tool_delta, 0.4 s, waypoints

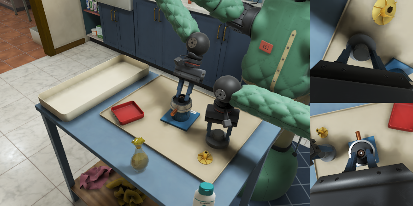R 105 600 823, -26 89 -37, -82 0 58, 28. L 230 681 687, 0 100 0, -95 0 30, 58. Camera 715, -1 61 79, 100 1 0

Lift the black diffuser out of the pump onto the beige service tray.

R515501471500500501496 L500500500500500559500
